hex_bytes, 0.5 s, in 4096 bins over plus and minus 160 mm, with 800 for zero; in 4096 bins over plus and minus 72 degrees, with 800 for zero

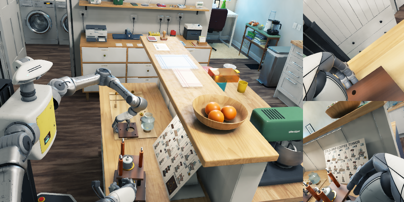R -57 798 720, -27 50 82, 95 0 31, 19, tips 16 33 134, 25 69 135, 6 68 135, -11 69 131. L -111 1064 1425, 0 100 0, 98 0 17, 49, tips 13 -16 134, 25 -80 135, 6 -81 136, -11 -81 131. Base. Camera 1888, 4 50 86, 100 -8 0

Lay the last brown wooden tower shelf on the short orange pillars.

7FE805800800800800D0680080080080080080080080080080080080078B8086637F6800786B5282166A7A97F38C57D680085F7E58008127F6800800800
